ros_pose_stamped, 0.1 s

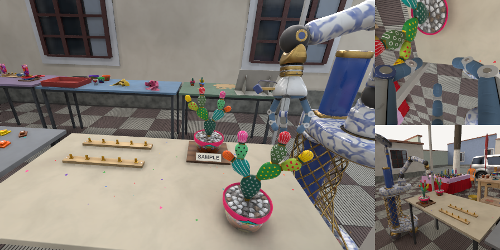R 343 -465 276, 29 3 -96, -81 54 -23, 59, tips 0 -38 147, 33 19 146, -32 19 146. Base. Camera 868 -718 506, -91 -7 -41, -9 100 2
pose: {position: {x: 0.3432, y: -0.4648, z: 0.2759}, orientation: {x: -0.475, y: 0.868, z: -0.057, w: 0.137}}
gripper: {position: 0.0591}
thumb: {thumb_x: 0.0000, thumb_y: -0.0379, thumb_z: 0.1466}
index: {index_x: 0.0326, index_y: 0.0186, index_z: 0.1461}
middle: {middle_x: -0.0321, middle_y: 0.0188, middle_z: 0.1461}
base: {forward: 0.0000, left: 0.0000, turn_left: 0.000}

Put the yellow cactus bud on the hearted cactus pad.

pose: {position: {x: 0.3340, y: -0.4726, z: 0.2632}, orientation: {x: -0.413, y: 0.891, z: -0.062, w: 0.180}}
gripper: {position: 0.0594}
thumb: {thumb_x: 0.0000, thumb_y: -0.0377, thumb_z: 0.1466}
index: {index_x: 0.0325, index_y: 0.0190, index_z: 0.1460}
middle: {middle_x: -0.0323, middle_y: 0.0188, middle_z: 0.1460}
base: {forward: -0.0001, left: 0.0000, turn_left: 0.000}
